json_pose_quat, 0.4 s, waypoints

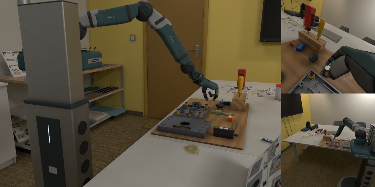R 449 -588 91, 36 0 -93, 11 -99 4, 10, tips 15 29 125, 15 64 125, 6 44 74. Base. Camera -863 -753 416, 89 40 -22, 41 -91 -1
{"arm": {"position": [0.449, -0.588, 0.091], "rotation": [0.009, 0.981, 0.060, 0.183], "gripper": 0.010, "thumb": [0.015, 0.029, 0.125], "index": [0.015, 0.064, 0.125], "middle": [0.006, 0.044, 0.074]}, "base": [0.000, 0.000, 0.000]}

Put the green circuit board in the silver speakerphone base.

{"arm": {"position": [0.450, -0.588, 0.090], "index": [0.015, 0.064, 0.126]}, "base": [0.000, 0.000, -0.053]}
